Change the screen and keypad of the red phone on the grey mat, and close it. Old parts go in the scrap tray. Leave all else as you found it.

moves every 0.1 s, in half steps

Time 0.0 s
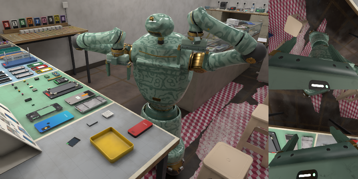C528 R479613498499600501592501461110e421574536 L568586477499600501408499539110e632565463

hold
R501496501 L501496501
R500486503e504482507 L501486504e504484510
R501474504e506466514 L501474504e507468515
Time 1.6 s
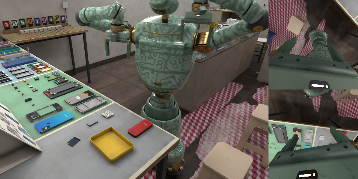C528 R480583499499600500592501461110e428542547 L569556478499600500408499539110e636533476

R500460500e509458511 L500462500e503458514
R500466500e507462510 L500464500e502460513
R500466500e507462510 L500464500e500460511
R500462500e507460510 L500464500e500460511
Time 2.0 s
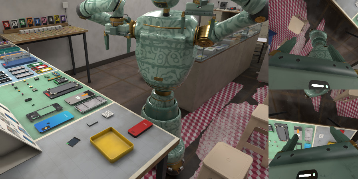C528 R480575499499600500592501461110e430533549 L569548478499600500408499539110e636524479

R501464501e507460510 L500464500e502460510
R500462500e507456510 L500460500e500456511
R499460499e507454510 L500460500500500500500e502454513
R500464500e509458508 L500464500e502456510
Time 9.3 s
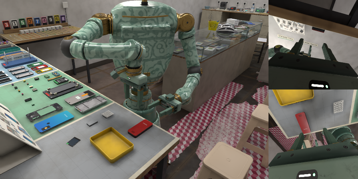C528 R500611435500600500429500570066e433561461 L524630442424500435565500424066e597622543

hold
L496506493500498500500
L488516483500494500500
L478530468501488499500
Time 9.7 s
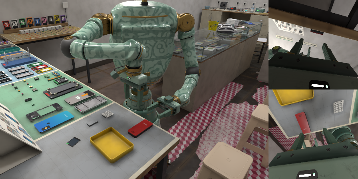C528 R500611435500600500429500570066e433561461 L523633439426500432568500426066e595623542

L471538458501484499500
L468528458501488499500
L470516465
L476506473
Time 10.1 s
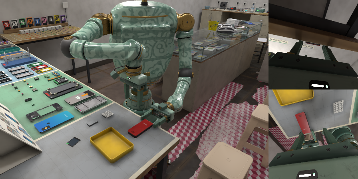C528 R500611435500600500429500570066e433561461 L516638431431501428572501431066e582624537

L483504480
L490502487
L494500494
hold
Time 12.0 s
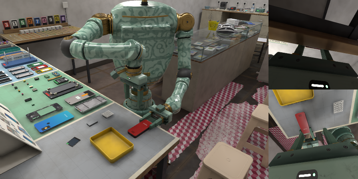C528 R500611435500600500429500570066e433561461 L513639428431502428572500431049e579624534

hold
L500498500
L500496500501500501500
L500488500506500506500
L500478503510498513500
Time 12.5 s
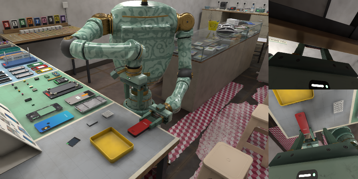C528 R500611435500600500429500570066e433561461 L513638428431502428572503431049e580623533

L500470506523500525500
L499464510537500539500
L502468516552500556500
L503474520565500568500
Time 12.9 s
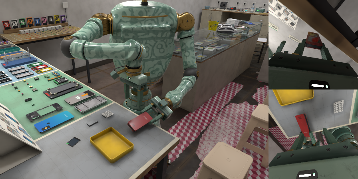C528 R500611435500600500429500570066e433561461 L514631430431501427567541438049e589622532

L500478523569500573500
L500480523570500574500
L502484521572500575500
L502488521572500573500
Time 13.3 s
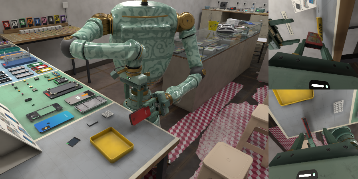C528 R500611435500600500429500570066e433561461 L514627435431501427520596483049e598618530

L502496521570500574500
L503502520570500574500
L502508521569500573500
R501500501 L502516521570500571500
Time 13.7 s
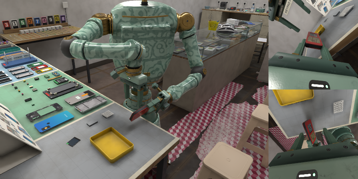C528 R500611435500600500429500570066e433561461 L515628439431501428465587535049e600619534

R507508507 L503520520572500573500
R516520513500500500492 L503522520569500573500
R533540524 L502524518563498567500
R546556533499498501500 L502522516556498557500
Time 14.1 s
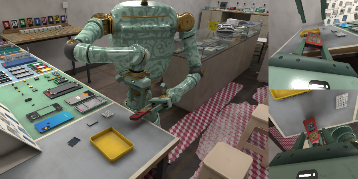C528 R506618438500600500429500570058e436564461 L515634443431501427431531566049e599621538

R549560536 L502526510542500543500
R544556535500498500500 L500528506527500529500
R531540525 L500526503517500517500
R519524515 L499518501510500510500
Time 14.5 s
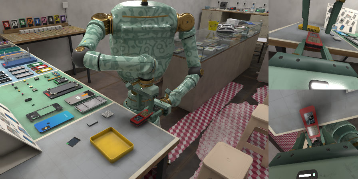C528 R514628445499600500428499569058e444572461 L515639444431501427428503569049e598621540

R511512508 L500510500506500506500
R504506504 L500506500503500503500
R501502501500498500500
L499500501
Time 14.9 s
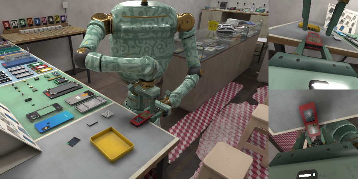C528 R515630445499600500427499569058e445573461 L515641444431501427427500569049e597622539

hold
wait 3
L500500500499500501500
L500502500
L499504499500500503500
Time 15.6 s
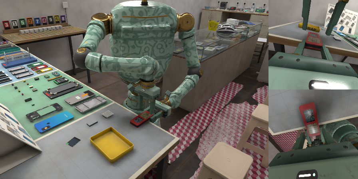C528 R515630445499600500427499569058e445573461 L515641444431501428428500569049e597622540

L499504499499500504500
R501508504 L497502500
R504516507 L497502500
R507522507 L500502500499500501500
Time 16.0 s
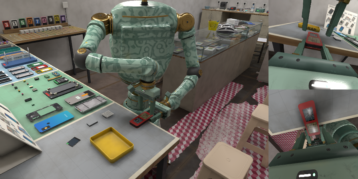C528 R516632446499600500427499569058e446574462 L515642444431499428428499569049e596622539

R507522507499498499500 L500500500499500501510
R506522508 L500500500500500500506
R504520507500498500500
R503514503
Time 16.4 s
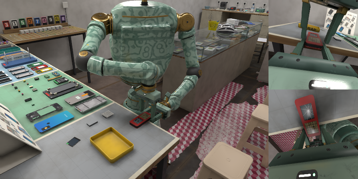C528 R517636447500600500427500568058e447577463 L515642444431498428428499569055e595622539

R501506501
hold
hold
L501500501500500500485
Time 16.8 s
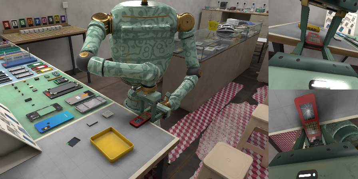C528 R517638447500600500426500568058e447578463 L515642444431498428428499569055e595622539

R501500501
hold
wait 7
R500500500
R500502500500502500500
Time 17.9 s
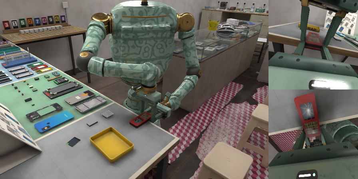C528 R517638447500600500426500568058e447578463 L515642444431498428428499569050e595622539

hold
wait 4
R500498500
R500496500500502500500
hold
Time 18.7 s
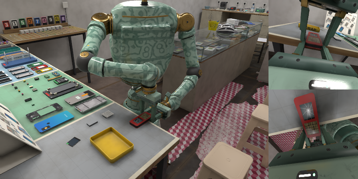C528 R517638447500600500427500569058e447578463 L515642444431498428428499569050e595622539

hold
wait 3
R500498500
R500496500500498500500
hold
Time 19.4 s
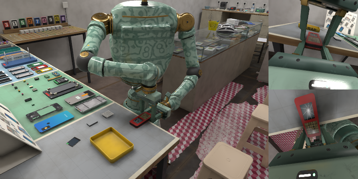C528 R517637447500600500427500568058e447577463 L515642444431498428428499569050e595622539

hold
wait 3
R499498501500500500482
hold
hold
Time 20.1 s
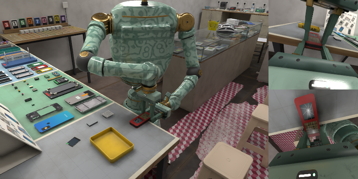C528 R517637447500600500427500568040e447577463 L515642444431498428428499569050e595622539

hold
R501498501
R501494501
R500490500
R500488500
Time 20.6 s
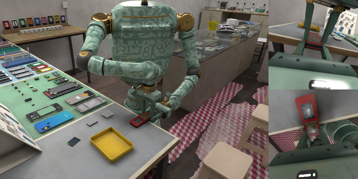C528 R517636447500600500427500568040e447577463 L515642444431498428428499569050e595622539

R500486500
R500486500
R499486501
R500486503
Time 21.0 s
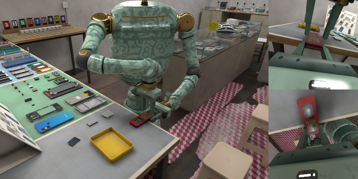C528 R517633447500600500427500568040e447575462 L515642444431498428428499569050e595622539

R501488501
R500490500
R500492500
hold
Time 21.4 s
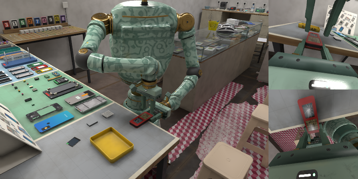C528 R517631447500600500427500568040e447574462 L515642444431498428428499569050e595622539

hold
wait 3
R499500501500500500518
hold
hold
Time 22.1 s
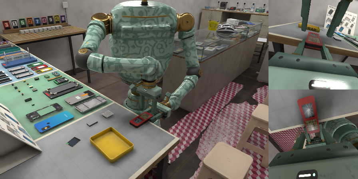C528 R517631447500600500427500568058e447574462 L515642444431498428428499569050e595622539

hold
R500502500
R500508500501500499500
R500516500503500497500
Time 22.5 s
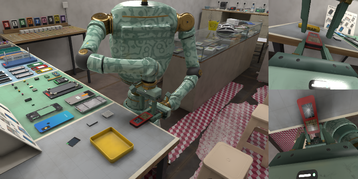C528 R517633447500600501427500568058e447575462 L515642444431498428428499569050e595622539

R500518500
R500518503501502499500
R500516503503502497500
R500512500
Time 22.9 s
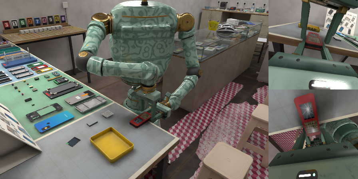C528 R517636448502600503427500569058e446577463 L515642444431498428428499569050e595622539

R500506500
R500502500
R500502500
hold
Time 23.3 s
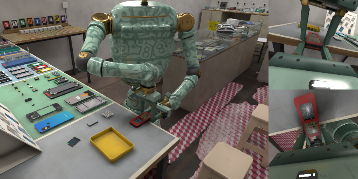C528 R517637447502600503427500569058e446578463 L515642444431498428428499569050e595622539

hold
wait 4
R500502500
R500504500
R500504503500498500500
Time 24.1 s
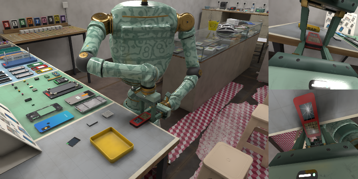C528 R517638447502600503427500569058e446578463 L515642444431498428428499569050e595622539

hold
hold
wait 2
R500498500500500500482
hold
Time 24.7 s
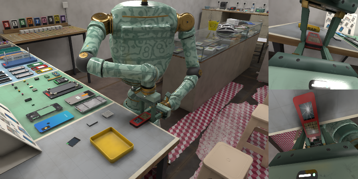C528 R517638447502600503427500568049e446578463 L515642444431498428428499569050e595622539

L500500500
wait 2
R500494500
R500490500
R500484500
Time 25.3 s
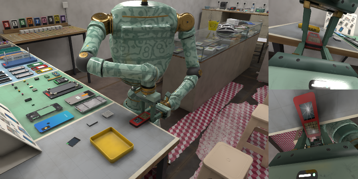C528 R517638447502600503427500568049e446578463 L515642444431498428428499569050e595622539

R501482501
R501480501
R501476501
R501474501
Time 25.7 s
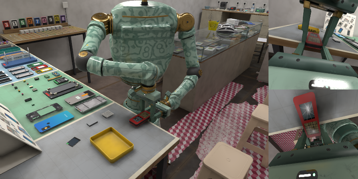C528 R517636447501600502427499568049e446577463 L515640444431496428428499569050e596622539

R501472501
R503472500
R503474500
R500492503
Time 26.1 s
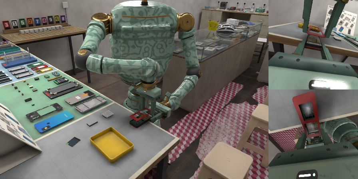C528 R518632447502600503427500568049e446575462 L515642444431498428428499569050e595622539

hold
hold
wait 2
R501500490
R505500477
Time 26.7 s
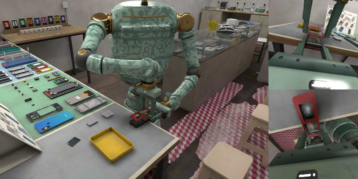C528 R518632447502600503427500568049e446575462 L515642444431498428428499569050e595622539

R512500456499500501500
R518500436496502501500
R522500426496502501500
R522504426496500501500
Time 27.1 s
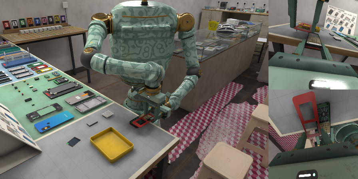C528 R521632434501600502427499569049e454573461 L515642444431498428428499569050e595622539

R515518447496500501500
R507530476496500501500
R501528493
R501518499
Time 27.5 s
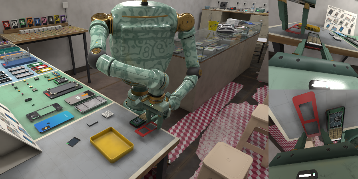C528 R523637426500600500427500569049e461574461 L515642444431498428428499569050e595622539

R500510500
R500504500
R500502500
R500500500500500500511
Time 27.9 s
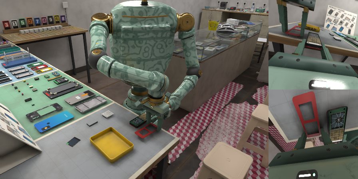C528 R524639426500600500427500569049e461575462 L515642444431498428428499569050e595622539

hold
hold
hold
hold
hold
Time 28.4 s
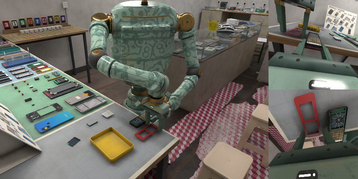C528 R524639426500600500427500569060e461575462 L515642444431498428428499569050e595622539

hold
hold
R500488503
R499476504500496500500e494494497
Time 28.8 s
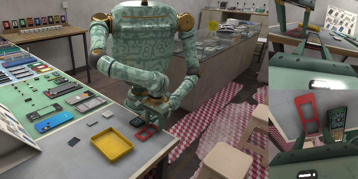C528 R524639426500600500427500569060e461574462 L515642444431498428428499569050e595622539

R494476509500474500500
R489484520500450500486
R485492530500428500500
R483496534500412500500
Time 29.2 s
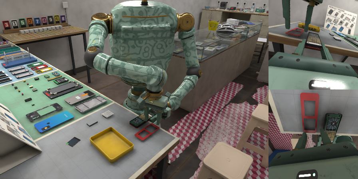C528 R522634429500600499412500547046e456572460 L515642444431498428428499569050e595622539

R481498537501406501500
R481498537500404500500
R481500537501406499500
R481500534501412501500
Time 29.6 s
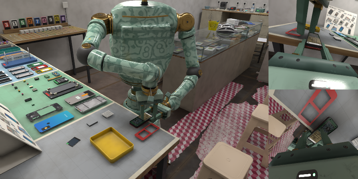C528 R517634439500600500405500468046e449568460 L515642444431498428428499569050e595622539

R485500530501426501500
R489498523501442499500
R492502514500462500500
R494504509500480500500
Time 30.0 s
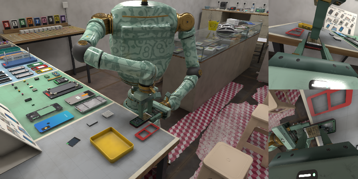C528 R514635444500600500429500430046e446565459 L515642444431498428428499569050e595622539

R499506504500492500500
hold
R500502500
R500502500
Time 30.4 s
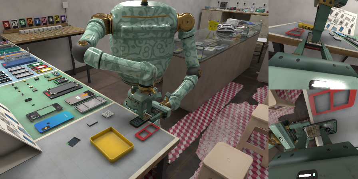C528 R514636444500600500431500427046e445565459 L515642444431498428428499569050e595622539

hold
hold
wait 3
R499504501
R499508501
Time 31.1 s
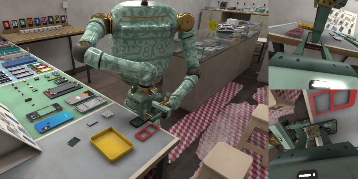C528 R514636444500600500431500427046e445565459 L515642444431498428428499569050e595622539

R499508501499500499500
R499508501497500500500
R500506500
hold
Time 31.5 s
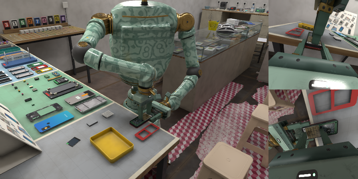C528 R514638444500600499431499428046e445566460 L515642444431498428428499569050e595622539

hold
R500504500
R500504500499500499500
R500504500499500499492
hold
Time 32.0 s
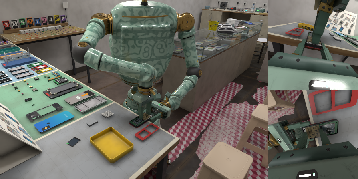C528 R514638444501600499431500427041e445566460 L515642444431498428428499569050e595622539

hold
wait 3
R499492499
R499478499
R497462494
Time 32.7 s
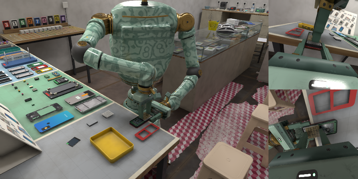C528 R514636444500600499431499428040e445565459 L515642444431498428428499569050e595622539

R490458485
R471470458500502500500
R454486433
R444494417500502500500
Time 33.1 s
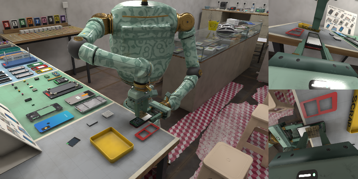C528 R509630437500600499430499428040e441561459 L515642444431498428428499569050e595622539

R439498413500502500500
R438500412
R439500410499502501500
R439500410499504501500
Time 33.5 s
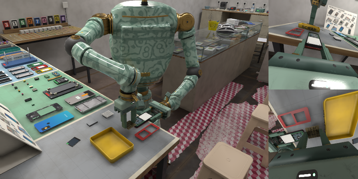C528 R495629416500600499429500429040e439559459 L515642444431498428428499569050e595622539

R442500416
R451500430
R461500445499502501500
R478506468
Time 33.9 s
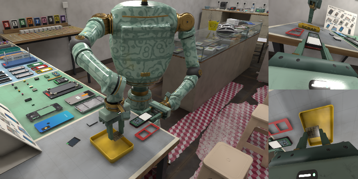C528 R485629401500600499428500430040e444560459 L515642444431498428428499569050e595622539

R493512487
R497512497
R500506500
R501502501
